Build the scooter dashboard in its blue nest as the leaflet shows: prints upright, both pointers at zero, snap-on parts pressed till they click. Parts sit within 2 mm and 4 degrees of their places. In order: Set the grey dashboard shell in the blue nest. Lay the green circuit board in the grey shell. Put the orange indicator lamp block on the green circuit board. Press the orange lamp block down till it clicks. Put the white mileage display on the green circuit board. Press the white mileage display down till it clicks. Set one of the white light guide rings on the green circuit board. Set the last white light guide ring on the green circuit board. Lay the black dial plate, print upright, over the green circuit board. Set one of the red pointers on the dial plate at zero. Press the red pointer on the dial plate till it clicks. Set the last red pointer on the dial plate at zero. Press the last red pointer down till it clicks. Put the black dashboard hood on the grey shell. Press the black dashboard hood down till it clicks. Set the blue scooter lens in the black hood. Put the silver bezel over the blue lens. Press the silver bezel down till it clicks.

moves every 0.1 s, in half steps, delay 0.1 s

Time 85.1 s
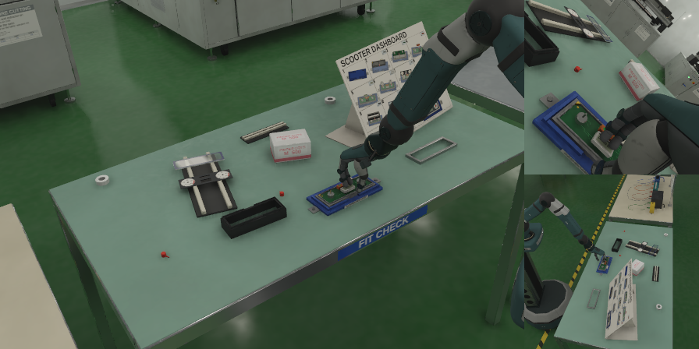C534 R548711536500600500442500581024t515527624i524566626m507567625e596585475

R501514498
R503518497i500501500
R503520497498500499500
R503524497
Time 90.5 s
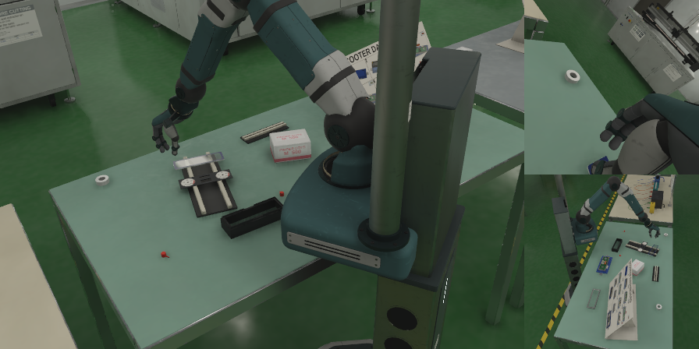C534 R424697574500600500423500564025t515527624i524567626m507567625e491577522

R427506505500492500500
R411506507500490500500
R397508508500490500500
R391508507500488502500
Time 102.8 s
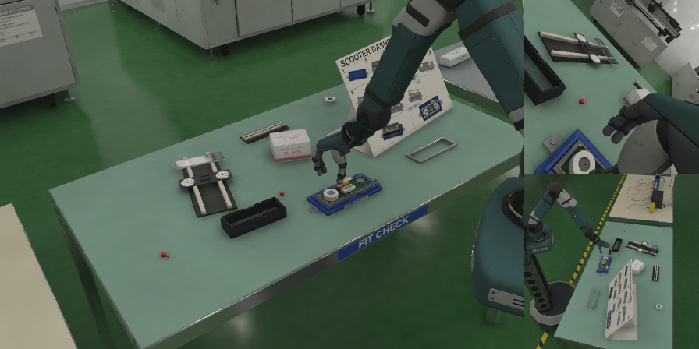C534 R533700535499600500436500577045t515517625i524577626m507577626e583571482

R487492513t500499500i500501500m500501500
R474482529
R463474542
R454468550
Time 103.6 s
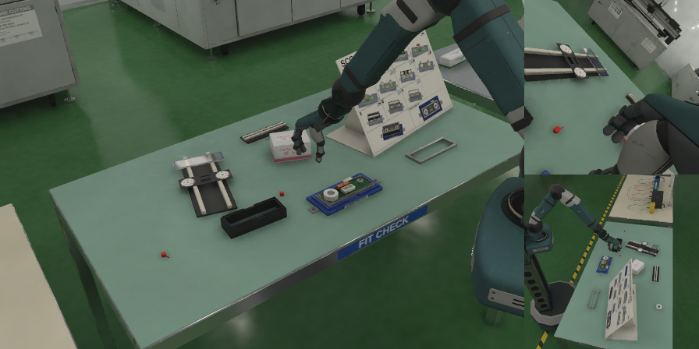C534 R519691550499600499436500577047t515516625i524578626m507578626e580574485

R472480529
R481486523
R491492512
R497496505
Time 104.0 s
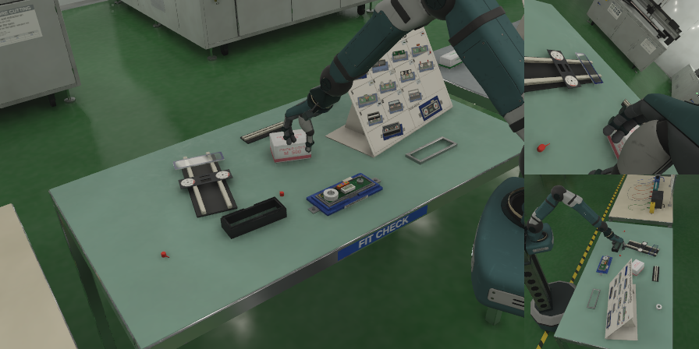C534 R514687555499600499436500577047t515516625i524578626m507578626e579576486

hold
R500500500
hold
B505500496
B514500490
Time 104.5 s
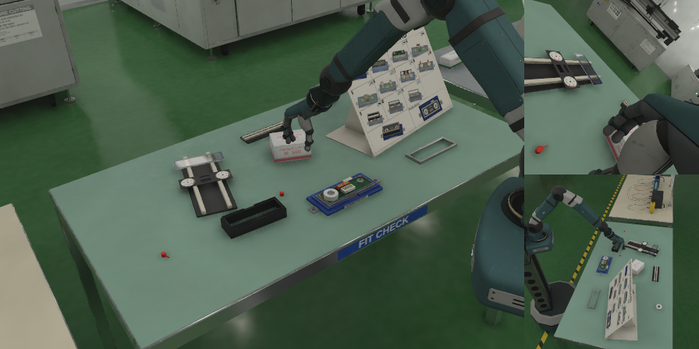C534 R514687555499600500436500577047t515516625i524578626m507578626e579576486

B524500482
B534499475
B543499467
R500500502 B551498462
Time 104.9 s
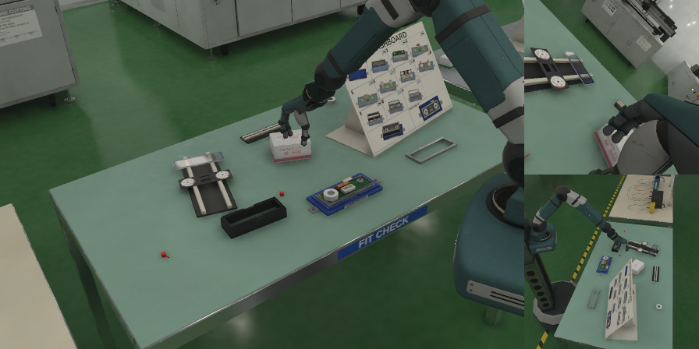C534 R512687567499600500441499580047t515516625i524578626m507578626e571576497

B558498457
R501502504 B563497453
B567497451
B570497449
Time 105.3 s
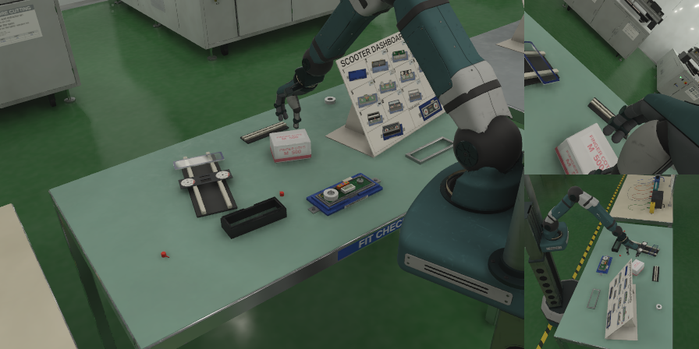C534 R510687591499600500450500586047t515516625i524578626m507578626e561576512

B572497448
B572496447
B570496448
B566497452
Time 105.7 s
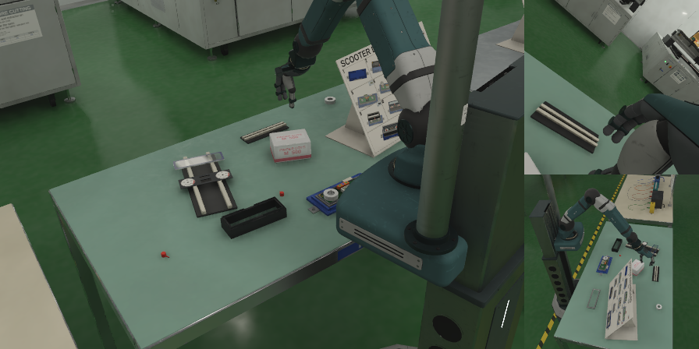C534 R510687628499600500466500594047t515516625i524578626m507578626e547576544

B561497456
B556498460
B548498465
R500498498 B540499472
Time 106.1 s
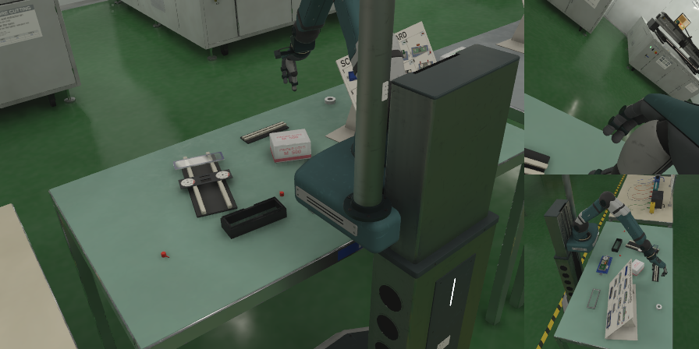C534 R514688654499600500477500597047t515516625i524578626m507578626e540576565

B530499478
B520499486
R500498498 B510499492
hold
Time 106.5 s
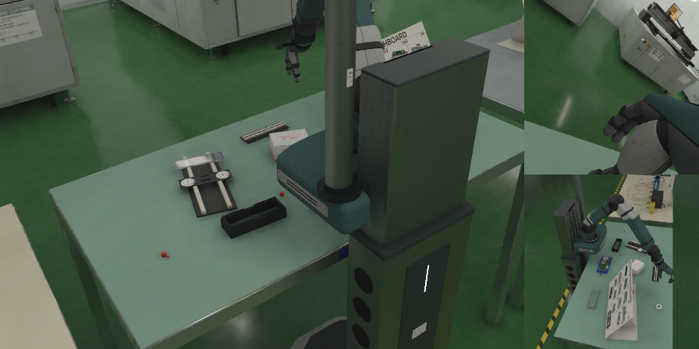C534 R518687667499600500483500599047t515516625i524578626m507578626e538576574

hold
hold
hold
hold
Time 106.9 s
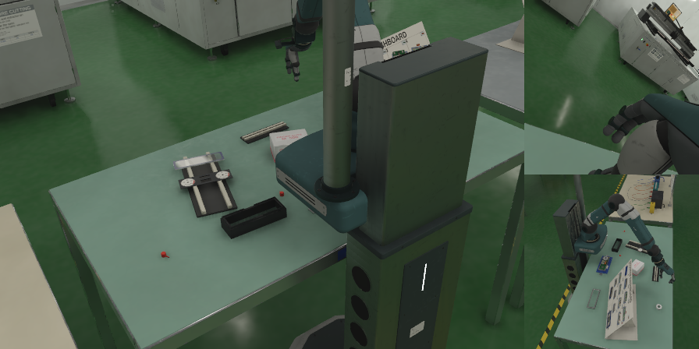C534 R517687667499600500483500599047t515516625i524578626m507578626e538576574

hold
R520508508500504500500 B500500500
R541518515500508500500
R563528524500510498500
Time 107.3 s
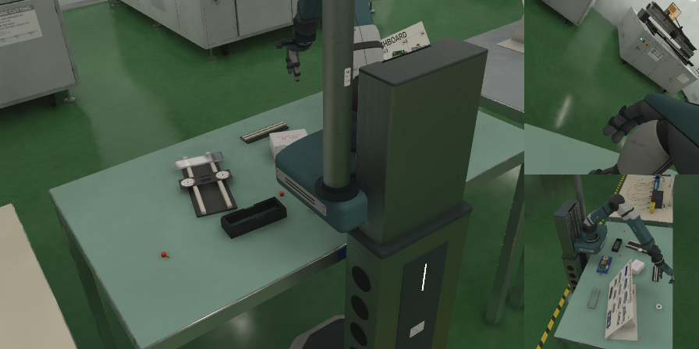C534 R519688667499600500484500599047t515516625i524578626m507578626e539576575

R579532531500512498500
R588536535500514498500
R593540536501514498500
R588542533501514498500
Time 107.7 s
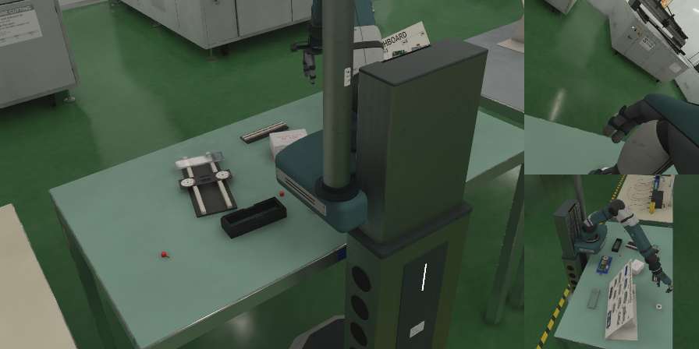C534 R536695674500600500494500600047t515516625i524578626m507578626e546583582

R579542529502512500500
R558544521500510500500
R540546513
R522544505
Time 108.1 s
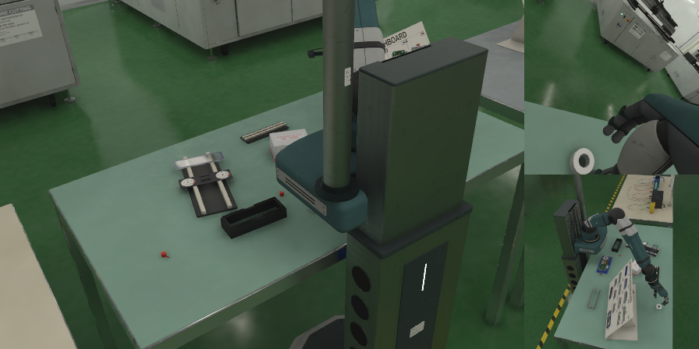C534 R550704679500600500502500600047t515516625i524578626m507578626e551591588

R509534502502500500500
R502520500
hold
R502500500500500500500
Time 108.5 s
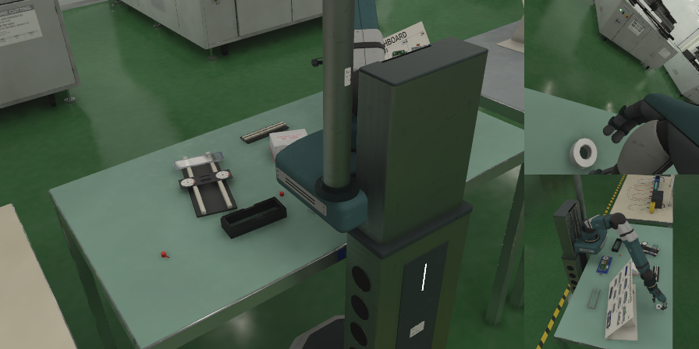C534 R551711680501600500502500600047t515516625i524578626m507578626e552595590

hold
R498500500
R491510504
R483520506
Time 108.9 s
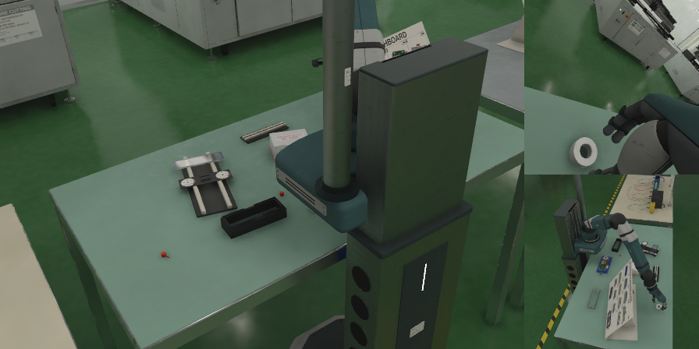C534 R552711680501600500502500600047t515516625i524578626m507578626e552595590

R483528506500500502500
R488532503
R494528501500500500500
R498522500
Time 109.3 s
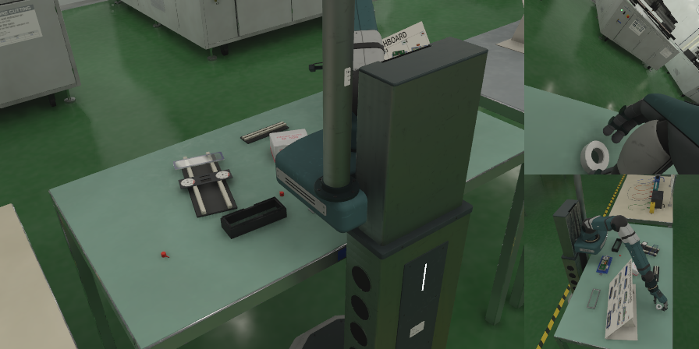C534 R549717681500600500502500600047t515516625i524578626m507578626e551600592

R500510500
hold
hold
hold
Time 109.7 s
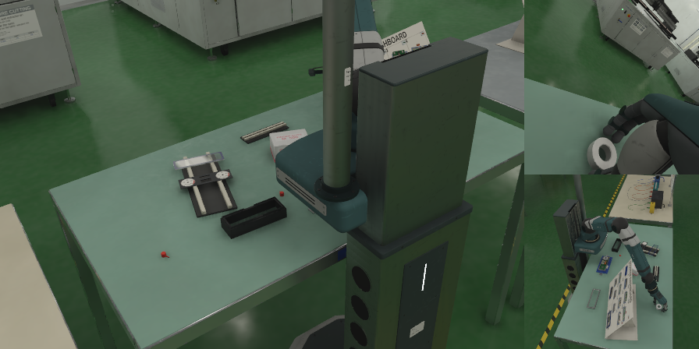C534 R549719681500600500502500600047t515516625i524578626m507578626e551601593

Rt500506500i500493500m500494500
hold
Ri500493500m500494500
Rt500502500m500498500
Rt501505499i499496499m500497499
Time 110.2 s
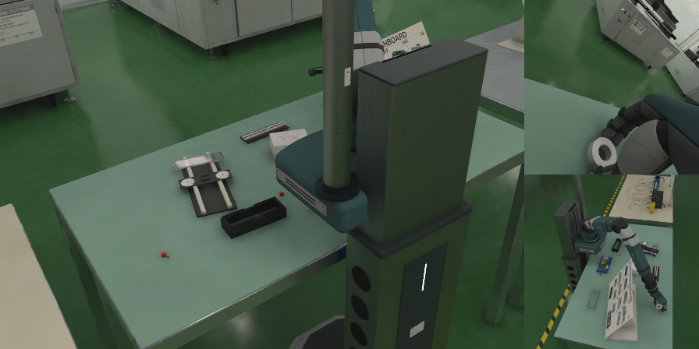C534 R549719681500600500502500600035t515521625i524571626m507572626e551601593

Rt501506499i499496499
hold
Rt500504499i500496499
R500492500
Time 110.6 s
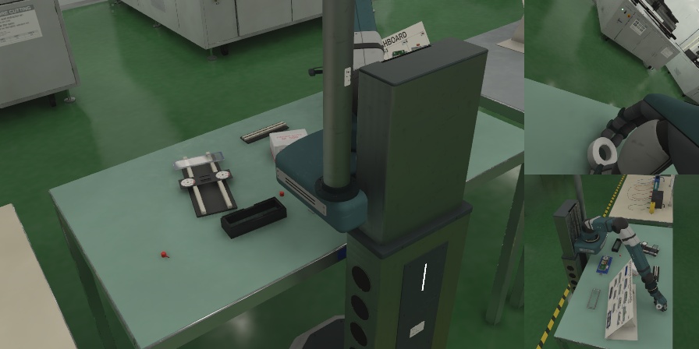C534 R549719681500600500502500600033t515522624i524570626m507571625e551601593

R500480500
R500458500
R500438500
R500420500
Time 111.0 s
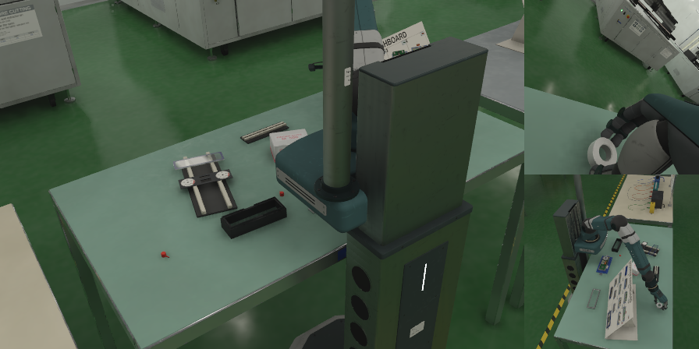C534 R549711681500600500502500600033t515522624i524569625m507570625e551595590

R500404500t501505500m500498500
R500400500
R500406500t501506499
R500418500
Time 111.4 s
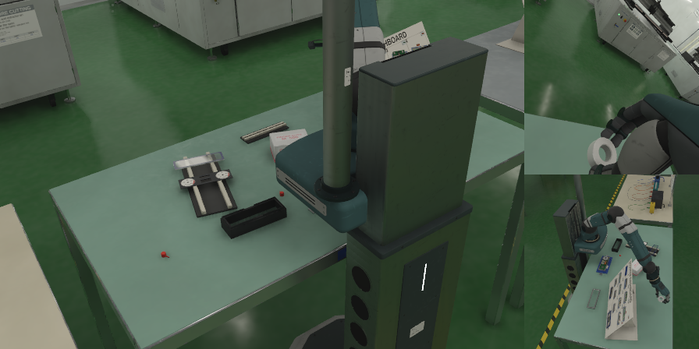C534 R549691681500600500502500600033t515522625i524569625m507570625e550584583

R500430500
R500444500
R498456500
R498472500
